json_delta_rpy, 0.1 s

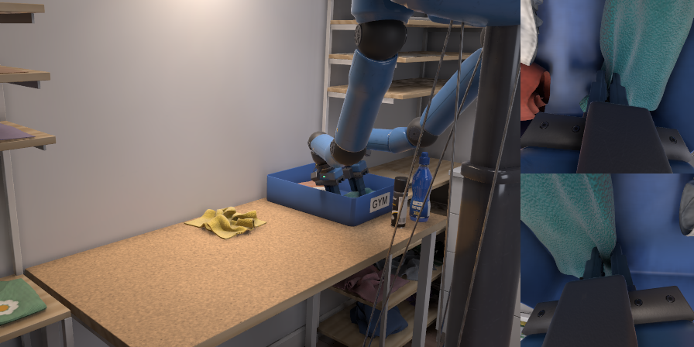R 564 -162 40, -15 -26 -95, 93 28 -23, 15. L 523 -23 40, -15 -26 -95, -94 -27 22, 8. Base. Camera -906 1083 615, 84 -47 -26, -49 -87 1

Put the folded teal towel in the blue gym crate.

{"right": {"grip": 0.12}, "left": {"position": {"x": 0.0, "y": 0.5, "z": 0.1}, "grip": 0.07}}
